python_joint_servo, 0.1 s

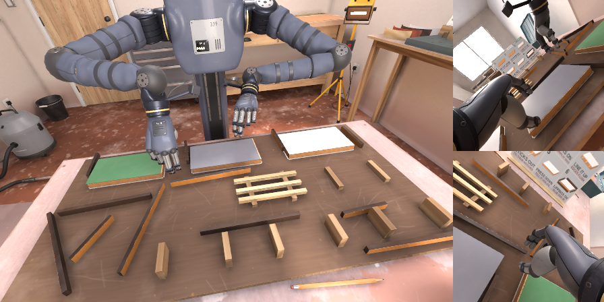R joints 79 43 -88 105 58 -76 66, 542 -154 97, -21 0 -98, 98 0 -21, 38, tips 15 20 125, 24 74 126, 6 74 125, -10 40 66, -21 39 59. L joints 60 45 -104 139 -15 -75 89, 413 61 78, 41 -16 -90, -83 33 -44, 53, tips 15 -8 125, 24 -75 126, 7 -76 126, -10 -40 66, -21 -39 60. Torso joints 634. Base. Camera 1009 -45 482, -78 7 -63, 14 99 -6
right.servo_j([1.379, 0.747, -1.537, 1.837, 1.017, -1.324, 1.151])
right.gripper.move(0.038)
right.move_thumb(0.015, 0.020, 0.125)
right.move_index(0.024, 0.074, 0.126)
right.move_middle(0.006, 0.074, 0.125)
right.move_ring(-0.010, 0.040, 0.066)
right.move_little(-0.021, 0.039, 0.059)
left.servo_j([1.047, 0.793, -1.814, 2.422, -0.253, -1.317, 1.556])
left.gripper.move(0.053)
left.move_thumb(0.015, -0.008, 0.125)
left.move_index(0.024, -0.075, 0.126)
left.move_middle(0.007, -0.076, 0.126)
left.move_ring(-0.010, -0.040, 0.066)
left.move_little(-0.021, -0.039, 0.060)
torso.move(0.634)
base.move(0.000, 0.000, 0.000)

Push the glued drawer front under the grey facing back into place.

right.servo_j([1.368, 0.556, -1.523, 1.654, 1.119, -1.388, 1.128])
right.move_little(-0.022, 0.039, 0.059)
left.servo_j([1.112, 0.780, -1.766, 2.433, -0.033, -1.330, 1.503])
left.gripper.move(0.040)
left.move_thumb(0.015, -0.015, 0.125)
left.move_index(0.024, -0.074, 0.126)
left.move_middle(0.007, -0.074, 0.126)
left.move_ring(-0.010, -0.040, 0.067)
left.move_little(-0.020, -0.039, 0.060)
